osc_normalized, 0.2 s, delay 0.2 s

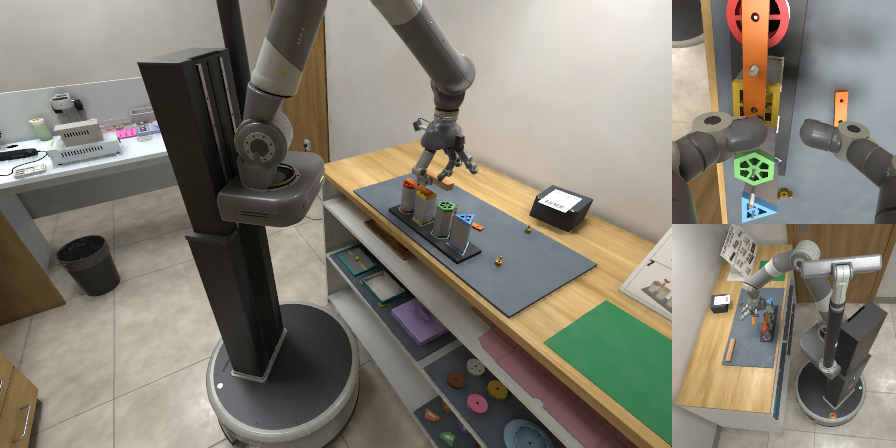R 476 187 150, 0 0 -100, 71 70 0, 23, tips 0 -24 158, 30 125 157, 0 22 161, -30 125 157. Base. Camera 406 -704 605, -20 79 -58, 97 23 -2

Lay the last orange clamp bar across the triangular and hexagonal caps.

[0.272, 0.007, -0.165, 0.005, -0.007, 0.080, 0.71, 0.000, 0.000, 0.000, 0.000, 0.000, 0.000, 0.000, 0.000, 0.000, 0.000, 0.000, 0.000, 0.000, 0.000, 0.000]
